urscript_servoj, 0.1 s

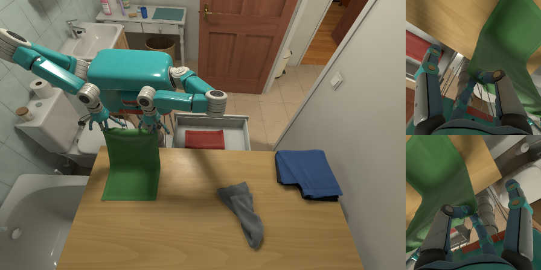R joints 142 45 -114 127 127 -52 -108, 307 -89 1069, 7 1 -100, -98 -19 -7, 0, tips 0 -15 122, 75 0 122, 0 -2 122, -84 0 118. L joints 96 58 -66 133 -74 90 86, 307 149 1070, 7 -1 -100, 98 -18 7, 0, tips 0 14 122, 75 0 122, 0 1 123, -77 0 122. Torso joints 449. Base. Camera 884 380 1881, -57 2 -82, -3 100 4
servoj([2.4701, 0.7917, -1.9869, 2.2092, 2.2175, -0.8991, -1.8788]) # right
rq_move(255) # right
set_thumb([0.000, -0.015, 0.122]) # right
set_index([0.075, 0.000, 0.122]) # right
set_middle([0.000, -0.002, 0.122]) # right
set_ring([-0.084, 0.000, 0.118]) # right
servoj([1.6755, 1.0148, -1.1435, 2.3257, -1.2877, 1.5656, 1.5059]) # left
rq_move(255) # left
set_thumb([0.000, 0.014, 0.122]) # left
set_index([0.075, 0.000, 0.122]) # left
set_middle([0.000, 0.001, 0.123]) # left
set_ring([-0.077, 0.000, 0.122]) # left
set_torso([0.449])
set_base([0.000, 0.000, 0.0000])

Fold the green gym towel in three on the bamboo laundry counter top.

servoj([2.4587, 0.7548, -2.0252, 2.2364, 2.1707, -0.8279, -1.8044]) # right
set_thumb([0.000, 0.010, 0.105]) # right
set_middle([0.000, -0.034, 0.089]) # right
set_ring([-0.085, 0.000, 0.118]) # right
servoj([1.6407, 1.0045, -1.1799, 2.3562, -1.3485, 1.5391, 1.5646]) # left
set_thumb([0.000, -0.011, 0.105]) # left
set_index([0.075, 0.000, 0.121]) # left
set_middle([0.000, 0.034, 0.088]) # left
set_ring([-0.076, 0.000, 0.122]) # left
